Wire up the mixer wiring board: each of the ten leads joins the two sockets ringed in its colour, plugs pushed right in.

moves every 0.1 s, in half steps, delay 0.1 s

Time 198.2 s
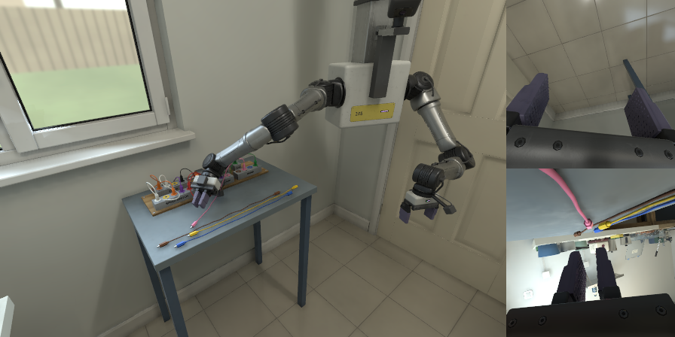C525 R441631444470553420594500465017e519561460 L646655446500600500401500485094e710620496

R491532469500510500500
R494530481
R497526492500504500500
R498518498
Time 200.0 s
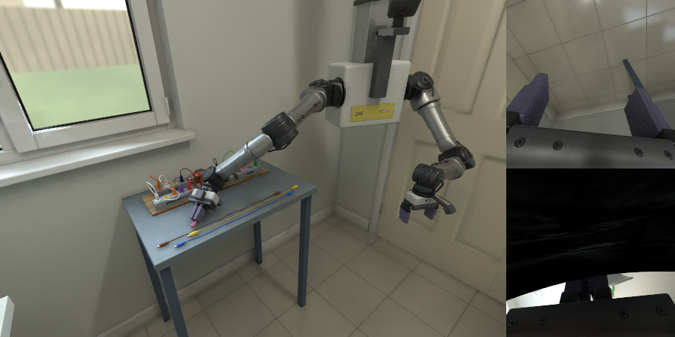C525 R439640438465553422591500459005e519566461 L646655446500600500401500485094e710620496

R508456519
R515434533502500500500
R520426552506502499500
R528422571519504492500
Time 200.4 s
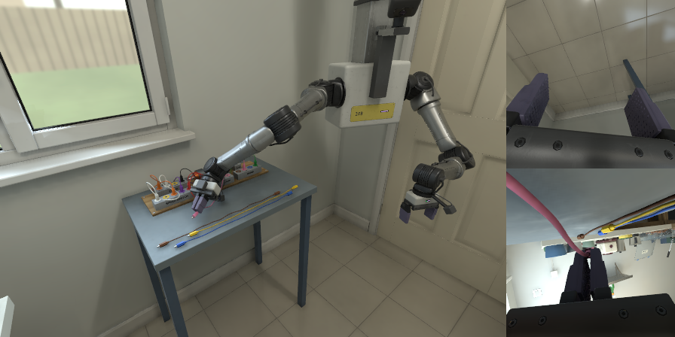C525 R442626447465556425591501458005e522557458 L646655446500600500401500485094e710620496

R535426583534506483500
R541434586544506478500
R543446584552502474500
R545458580556492475500
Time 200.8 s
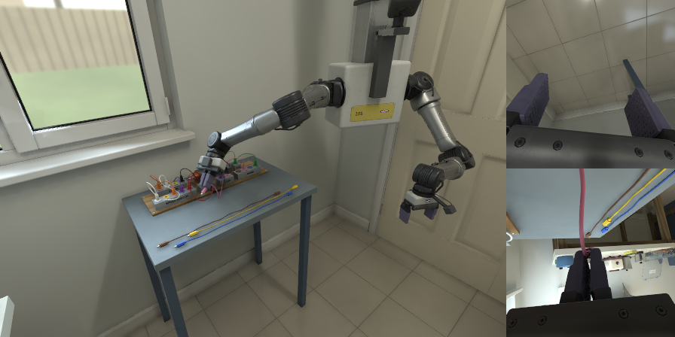C525 R451613464474582448590501456005e530545454 L646655446500600500401500485094e710620496

R545468580558484475500
R542476578558476477500
R538482573558470481500
R532490569555462485500
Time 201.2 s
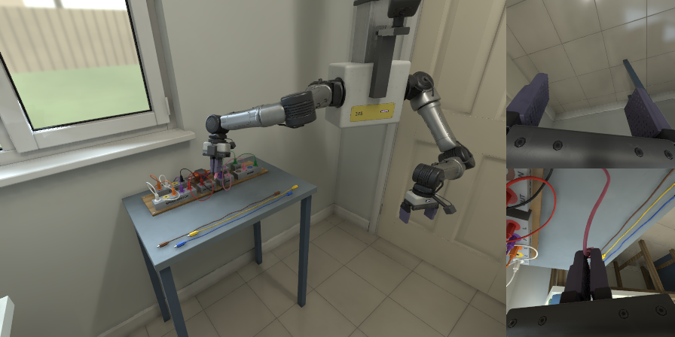C525 R459608478492597478596502471005e534547452 L646655446500600500401500485094e710620496

R529496567555458489500
R523500562553454494500
R517504560548452498500
R513508557544448502500
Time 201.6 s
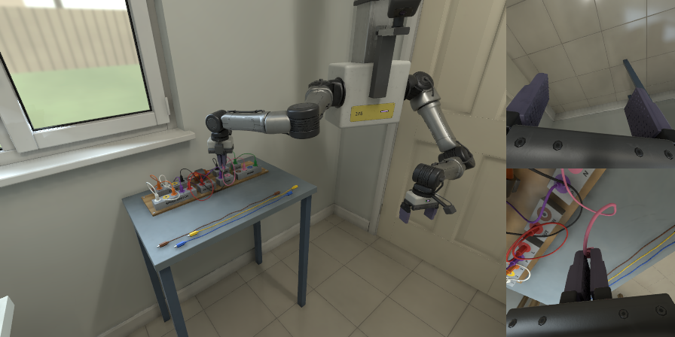C525 R464608491498599514600502504005e539559450 L646655446500600500401500485094e710620496

R507512555544446508500e539560495
R504518552539446511500
R500524550537446513500
R500536552531452515500
